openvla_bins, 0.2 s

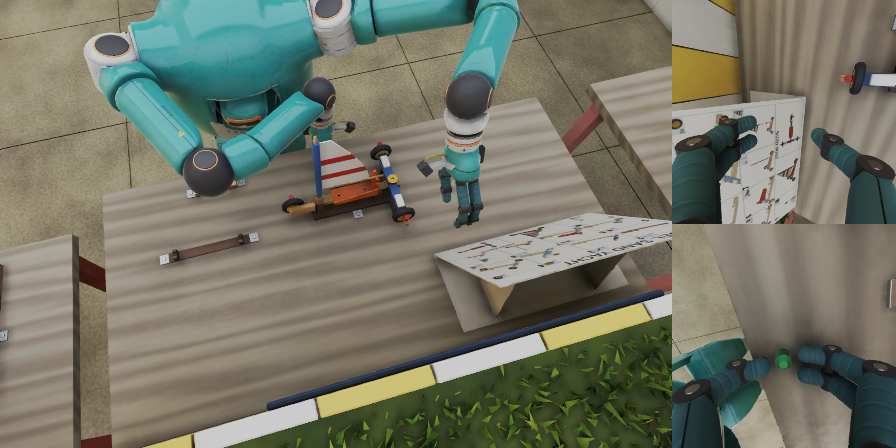R -36 -191 1072, 1 40 92, 8 92 -40, 26, tips 0 -22 130, 12 21 131, -12 21 130. L 239 -33 785, 11 73 67, -22 -64 74, 59, tips 0 39 145, 12 -38 147, -12 -38 146. Base. Camera 1715, 0 -39 -92

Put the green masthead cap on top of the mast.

128 128 129 128 128 128 52 128 128 128 128 128 128 128 128 128 128 128 128 128 128 128 122 128 128 128 128 128 128 128 128 128 128 128 128
